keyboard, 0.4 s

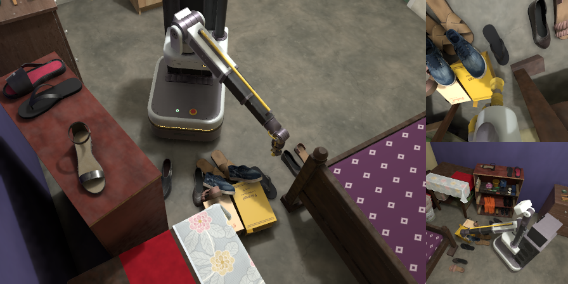R 433 1729 984, 0 100 0, 95 0 31, 40. Camera 2079, 5 85 52, 100 -6 0

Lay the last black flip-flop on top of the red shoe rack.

> f35
